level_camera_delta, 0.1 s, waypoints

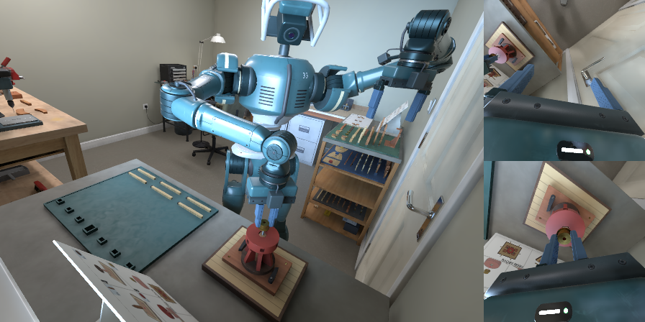R 100 393 438, 0 100 1, 99 0 16, 24. L 418 128 595, 0 100 0, 99 0 11, 110. Base. Camera 575, 5 46 89, 99 -10 0

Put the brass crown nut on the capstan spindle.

R502505498499498500476 L500500501 B500500500
